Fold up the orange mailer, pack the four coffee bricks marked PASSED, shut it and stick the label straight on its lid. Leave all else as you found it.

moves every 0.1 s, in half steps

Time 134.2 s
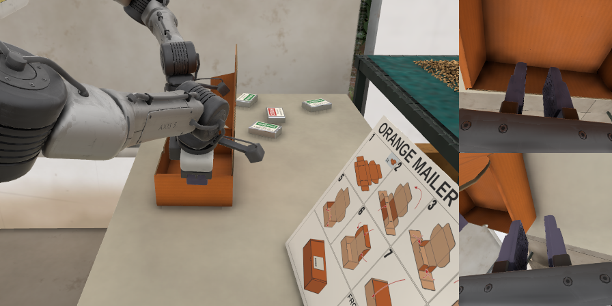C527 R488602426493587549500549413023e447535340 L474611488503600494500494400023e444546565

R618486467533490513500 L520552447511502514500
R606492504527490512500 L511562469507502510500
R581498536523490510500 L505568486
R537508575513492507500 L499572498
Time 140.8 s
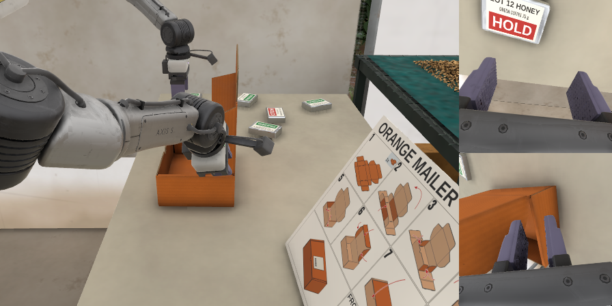C527 R497601435523577560499562421023e446538341 L463611565500600500500500400086e405524607

L506512642
L504512643
L506512642
L507518636
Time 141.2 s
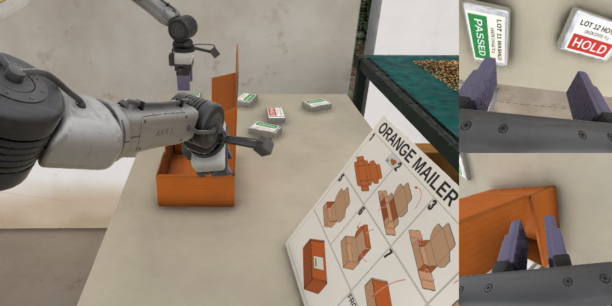C527 R497601435523577560499562421023e446538341 L464614598500600500500500400086e399520610

L505528625
L504554583
L501572540
L500558507e525528483
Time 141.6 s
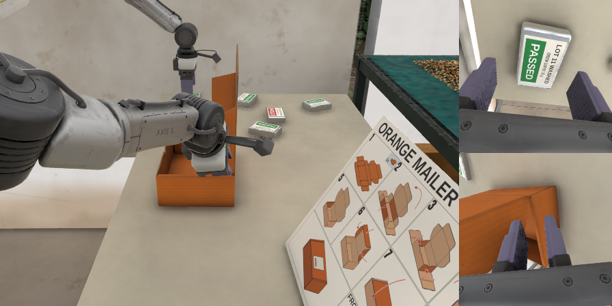C527 R497601435523577560499562421023e446538341 L464623613500600500500500400086e401526608

hold
L503502500
hold
hold
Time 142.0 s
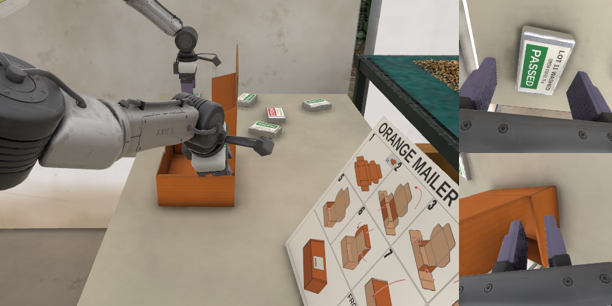C527 R497601435523577560499562421023e446538341 L465626614500600500500500400086e403527607

hold
hold
L499524496500500500468
L500544490
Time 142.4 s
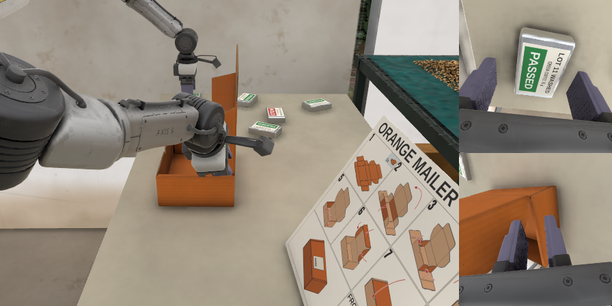C527 R497601435523577560499562421023e446538341 L465627613500600500500500400086e403528606

L500542490
L500520497
hold
hold
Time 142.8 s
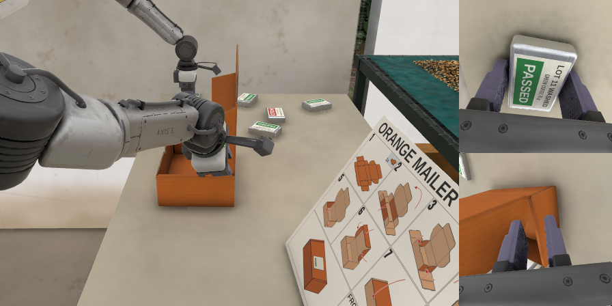C527 R497601435523577560499562421023e446538341 L464633612500600500500500400058e405531604

hold
L502498499
L500488500
L500470497
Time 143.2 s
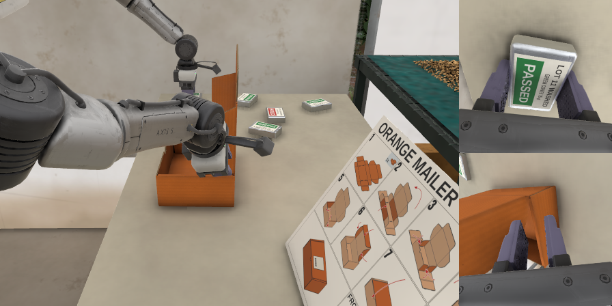C527 R497601435523577560499562421023e446538341 L464631612500600500500500400056e405531604

L497438487
L495416464
L485428421
L477458379
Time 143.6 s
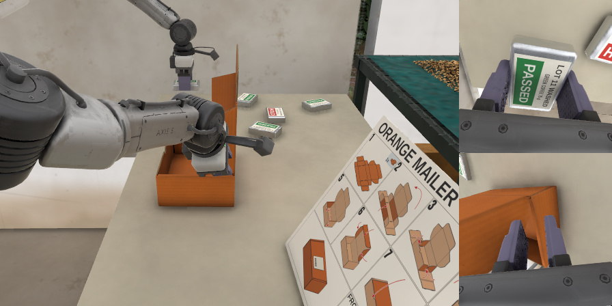C527 R497601435522577560500562421023e446538341 L463617601500600501500501400056e398522609

L473482354e500492503
L474486351e515500496
L475484353
L474484356
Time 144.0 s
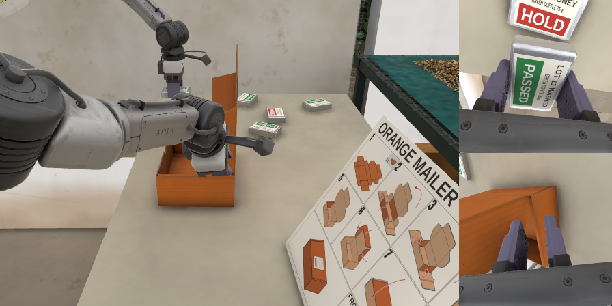C527 R497601435523577560500562421023e446538341 L457614571500600501500501400056e400522609

L472486352
L473486354
L474486356
L476486354e566544454
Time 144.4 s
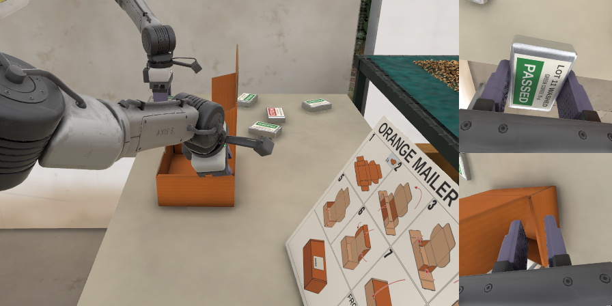C527 R497601435523577560499562421023e446538341 L452611545500600501500501400056e408529604

L484486355e577546443
L499486362e583546431
L532490377
L564494390
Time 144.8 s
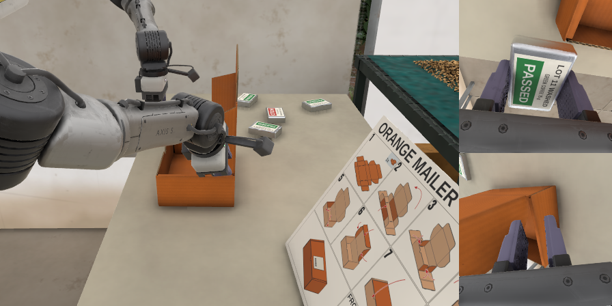C527 R497601435523577560499562421023e446538341 L454609515500600500500500400056e424539590

L587498403
L593500411
L594500415
L587498420e564504410
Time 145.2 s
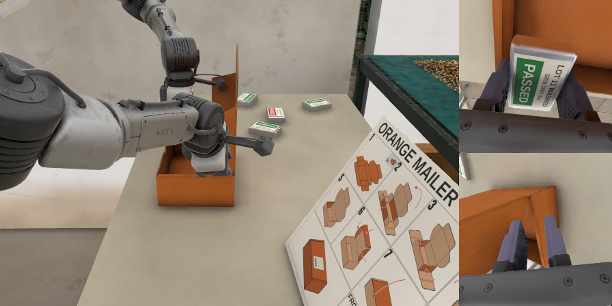C527 R497601435523577560499562421023e446538341 L473609496500600500500500400056e440544572

L557498446
hold
L501500502500502500500
L498500504
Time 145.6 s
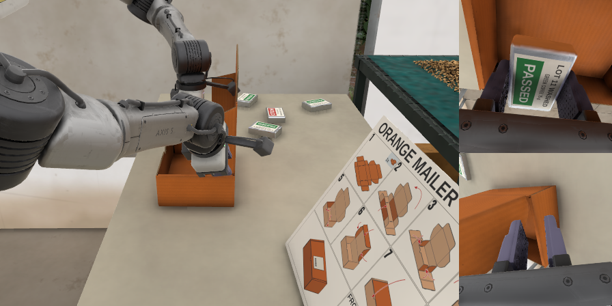C527 R497601435522577560499562421023e446538341 L478609492500600500499500400056e445543564

hold
hold
hold
L500500503
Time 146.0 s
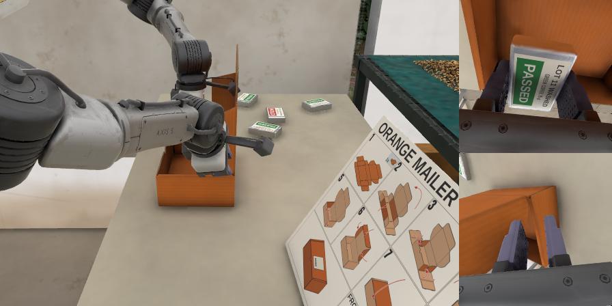C527 R497601435522577560499562421023e446538341 L478609492500600500499500400056e445543564

L500500503
hold
hold
hold
L499540498
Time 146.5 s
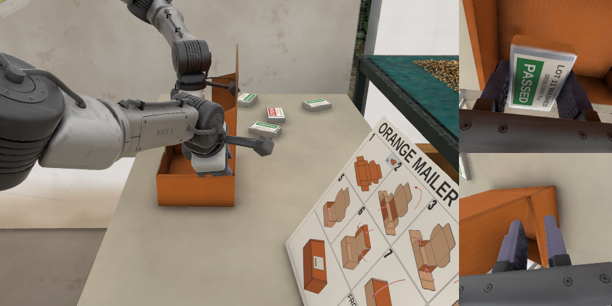C527 R497601435523577560499562421023e446538341 L478609492500600500499500400056e445543564

L499580498
L496604498
L497596500e486538473
L498570501
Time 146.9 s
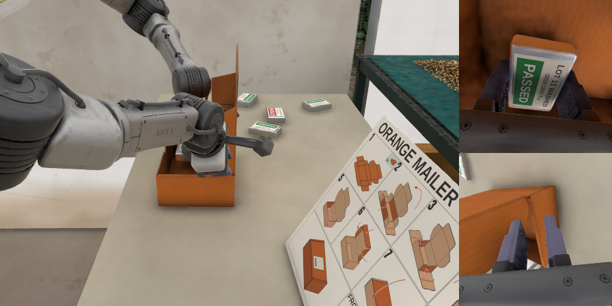C527 R497601435522577560499562421023e446538341 L478624492499600500499500400056e442551559

L500542503
L500518500
L500506500
hold
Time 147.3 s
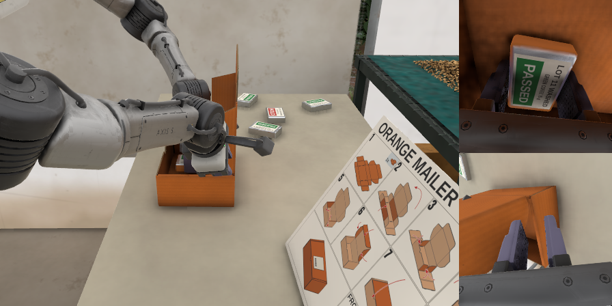C527 R497601435523577560499562421023e446538341 L478632492500600500499500400056e441554557

hold
R487500480 L500502500500500500530
R473500462498500501500 L500494500
R457500455494498502500 L497454500
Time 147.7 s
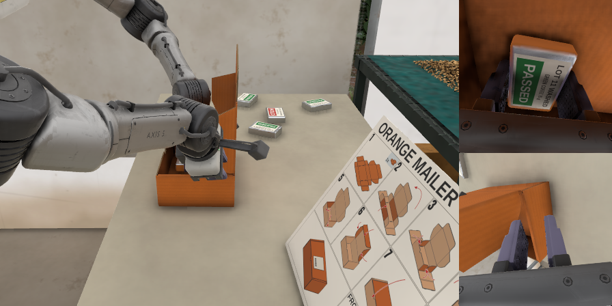C527 R494601430522577559499561421023e444537339 L477631492500600500499500400059e442554558

R449500463491496505500 L496408501
R443502476489496509500e482478476 L492386516500496500500e511448547
R439502484487494510500 L483394533500492500500e501448560
R436502486485494509500 L469430572500482500500e472460582
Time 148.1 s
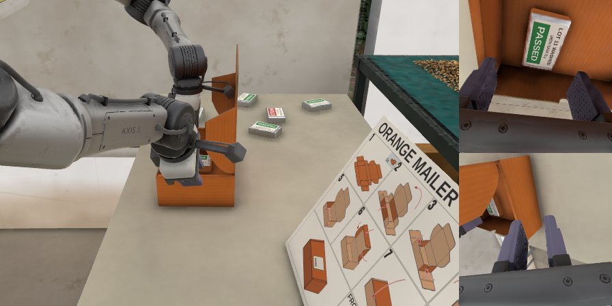C527 R484601425517582554499555417023e439533333 L476612495500600500501500400086e443545566

R433504486483494511500 L457472609500472500500e440474599
R433504486483494513500 L449496633501468502500e418478606
R439502486484494512500 L450500635501468502500e411472601
R463500491490496507500 L457500631500468500500e410466592
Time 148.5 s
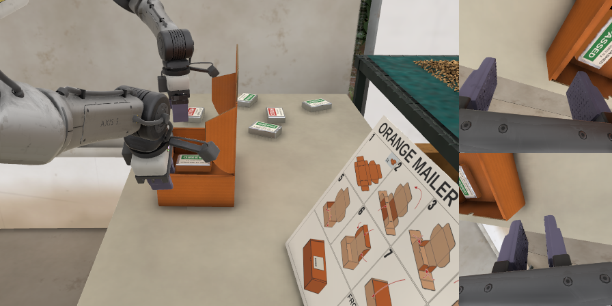C527 R470601422508589545499545411023e437531331 L467608519500600500522500402086e428539587

R486500498 L465502631500468500500e410462582
L475500635500466500500e414458572
L488500638500468500500
L493500639500468500500
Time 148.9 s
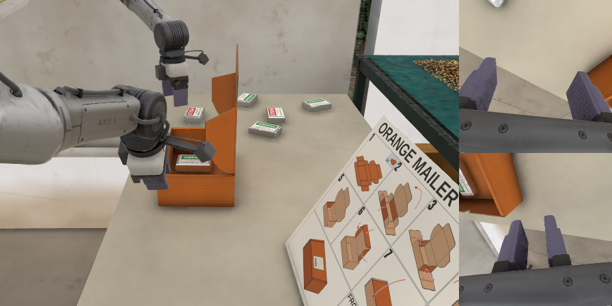C527 R468601422507590544499544410023e437531331 L461609550500600500546500411086e410531602

L495500640500468500500
L495500638500468500500
L496500629500470500500
L498500582500480500500
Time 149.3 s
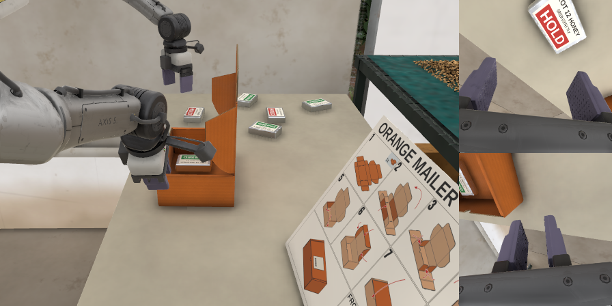C527 R468601422507590544499544410023e437531331 L460609574500600500563500422086e397523609

L499500531
hold
hold
hold
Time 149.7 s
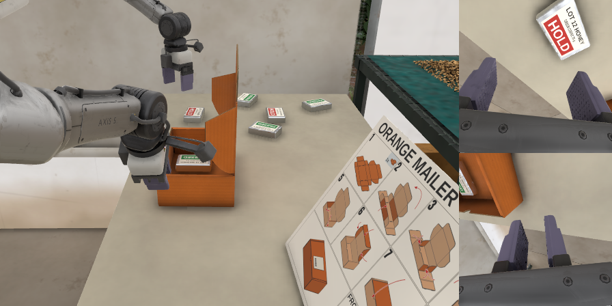C527 R469601422507590544499544410023e437531331 L460609578500600500565500424086e396523610

hold
hold
L502500496
hold
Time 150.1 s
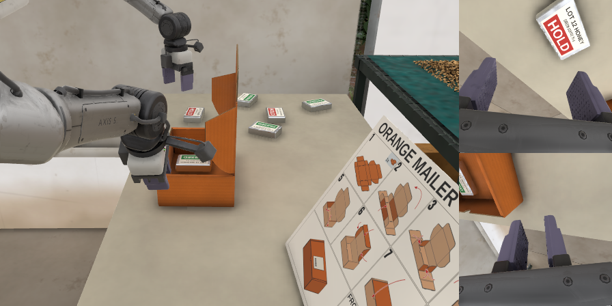C527 R469601422507590544499544410023e437531331 L460609578500600500565500424086e396523610

hold
hold
B503500498
B511499494
L503498500 B524497487
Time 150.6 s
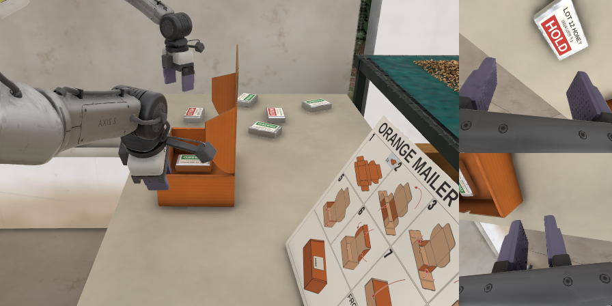C527 R469602422507590544498544410023e438531331 L461609577500600500565500424086e398523610

B537495480
B549494474
B558495469
B564496466
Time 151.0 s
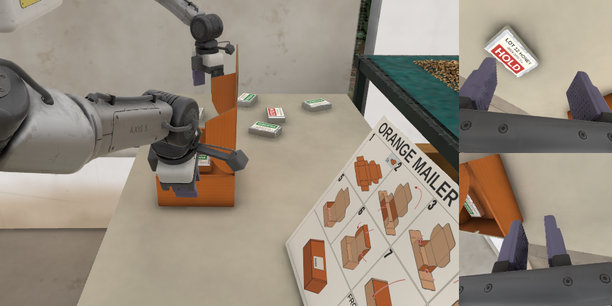C527 R485601415510590543492544410023e447531327 L488609571500600500559500420086e427523608

B567497464
B568498463
B566500465
B560501468
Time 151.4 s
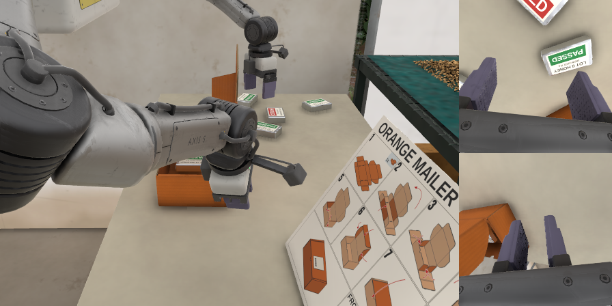C527 R508601406515590542483544412023e460531322 L527608561500600500551500414086e469523604

B552503472
B541503477
B529503484
B516502492
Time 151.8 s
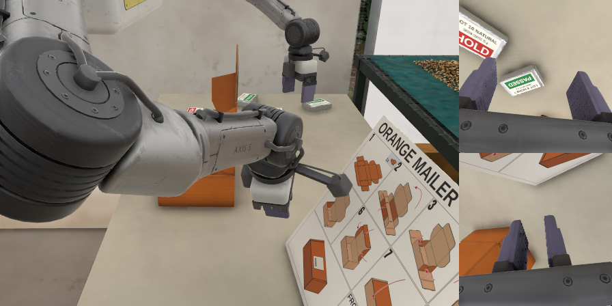C527 R522601401517590541477544413023e469531320 L552608554500600500545500411086e497523600

hold
hold
hold
hold
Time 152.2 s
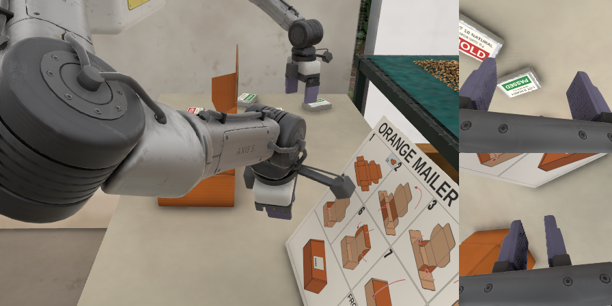C527 R522602400517590541477544413023e469531320 L552609553500600500545500410086e498523600

hold
R500500500
hold
hold
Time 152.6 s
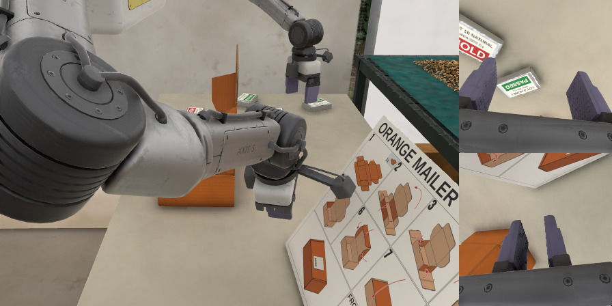C527 R522601400517590541477544413023e469531320 L553608553500600500545500410086e498523600

hold
L521506544
L540514588
L551516615
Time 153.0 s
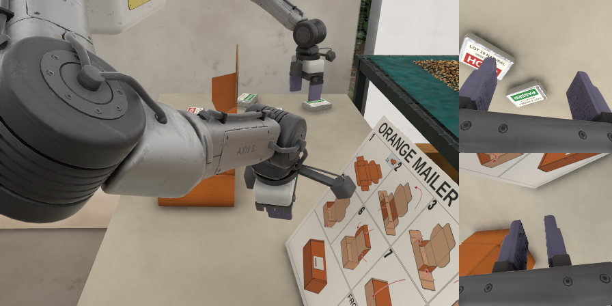C527 R522601400517590541477544413023e469531320 L557610562500600500545500410086e498522601

L552514614
L553516611
L551518609
L548524605
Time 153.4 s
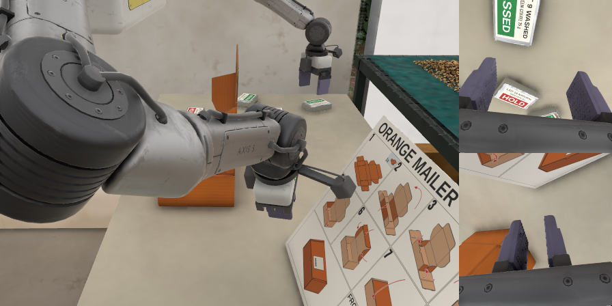C527 R523601400517590541477544413023e469531320 L569614587500600499545499410086e499524599

L541536592
L528558559e536538462
L512572526503502500500
L504552505
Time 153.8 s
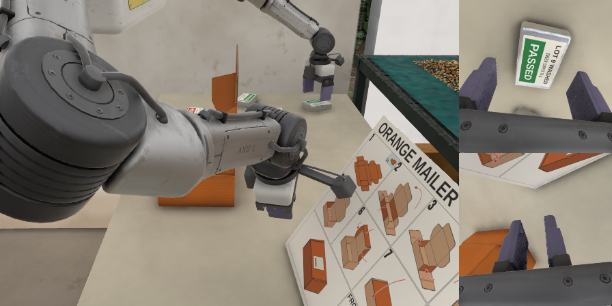C527 R523601400517590541477544413023e469531320 L573625598500600500544500410086e506531593

hold
L500502500
hold
L500504497500500500468
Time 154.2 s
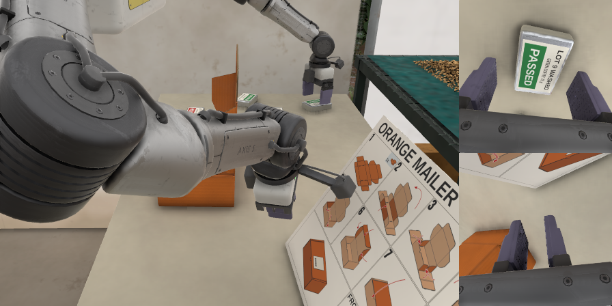C527 R523601400517590541477544413023e469531320 L573626598500600500544500410086e507533591

L503524498
L504542499500502500500
L503538498
L503520498
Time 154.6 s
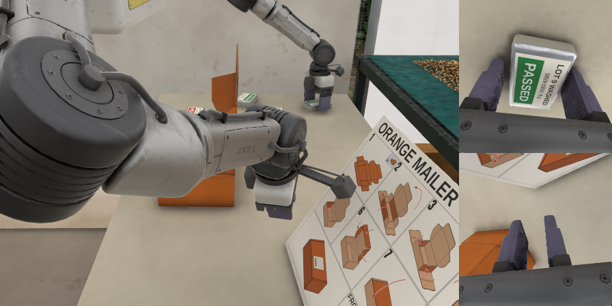C527 R522601400517590541477544413023e469531320 L574633598500600500543500410066e509538587

L501506502
hold
hold
L500498500
L500488500
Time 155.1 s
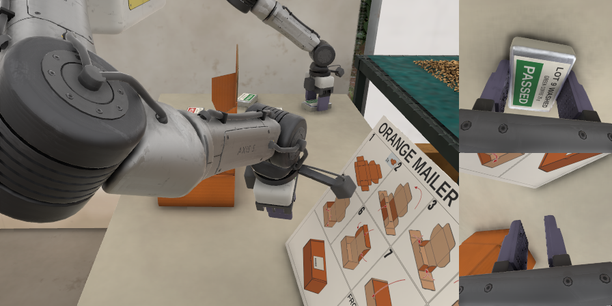C527 R523601400517590541477544413023e469531320 L574633598500600500543500410056e509538586

L499470498
L496436498
L487412490500504500500
L459420466500510500500
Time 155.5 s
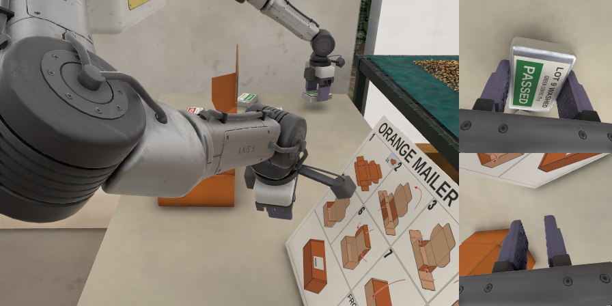C527 R523601400517590541477544413023e469531320 L573622597500600501542500409056e505530594

L428448437498516501500
L405474416498520501500
L402484412498520501500
L402488412500520500500e456466529
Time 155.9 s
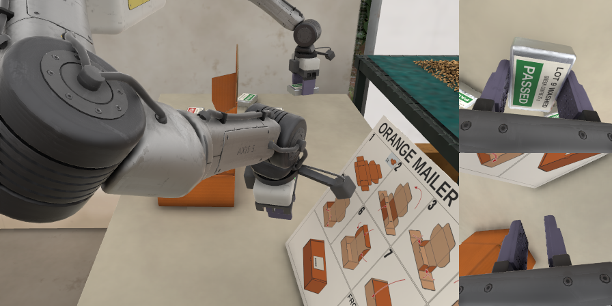C527 R522601400517590541477544413023e469531320 L557614582500600501531501405056e493521603

L402488412498522501500e466472521
L402488412498522501500
L402488412498522501500
L402488412498520501500
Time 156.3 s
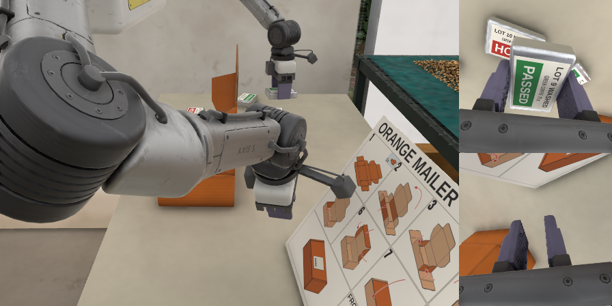C527 R522601400517590541477544413023e469531320 L537611565500600501516500401056e487516607

L402490412498520501500
L403490413500522500500
L409488418500520500500
L441492447498512501500
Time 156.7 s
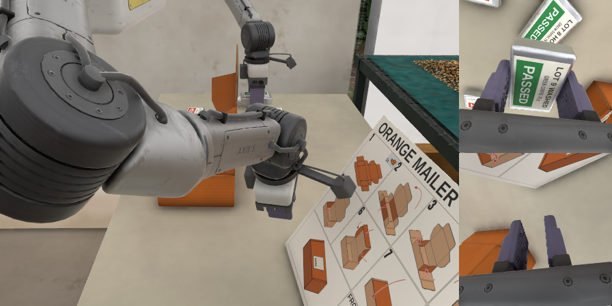C527 R522601400517590541477544413023e469531320 L517609547501600500501500400056e485518607

hold
L500500500500502500500
hold
hold
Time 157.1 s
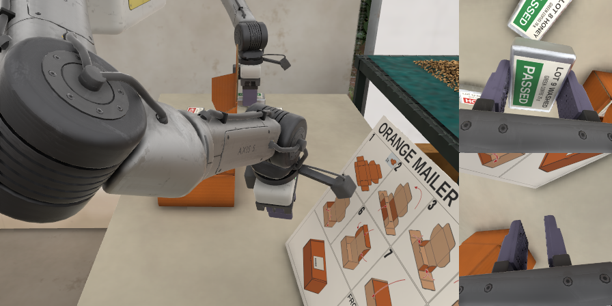C527 R523601400517590541477544413023e469531320 L515609545500600500499500400056e485519607

B499500500
B492499500
B479497500
B464495500
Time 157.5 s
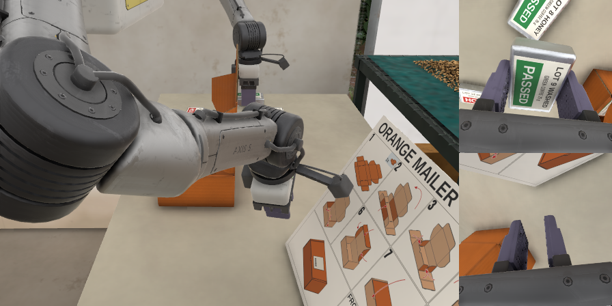C527 R520601400518590541477544413023e466531320 L512608545501600500499500400056e481519607

B450494501
B442493501
B437492501
B438492500
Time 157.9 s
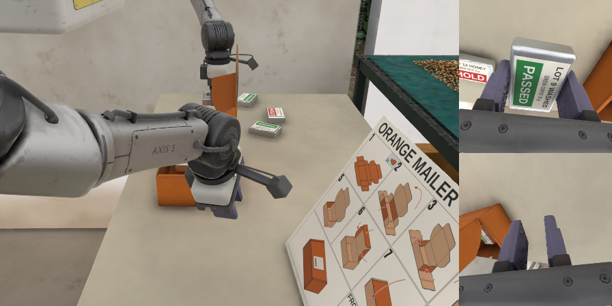C527 R497601400517590541477544413023e444531320 L489609545500600500499500400056e459519607

B442493500
B452494500
B464496500
B480498500
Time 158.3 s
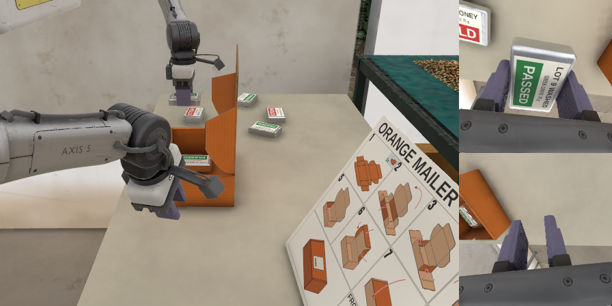C527 R477602400517590541477544413023e423531319 L468609544500600500499500400056e438519607

hold
hold
hold
hold
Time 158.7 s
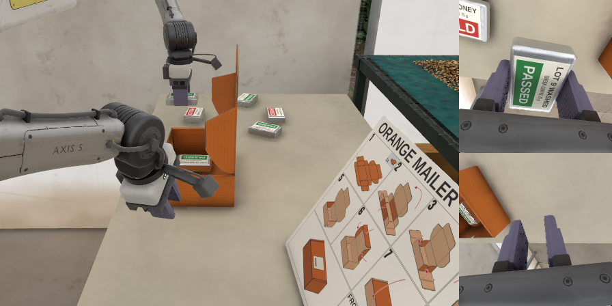C527 R475601400518590541477544413023e422531319 L467609544500600500499500400056e436519607

hold
hold
hold
L501500449
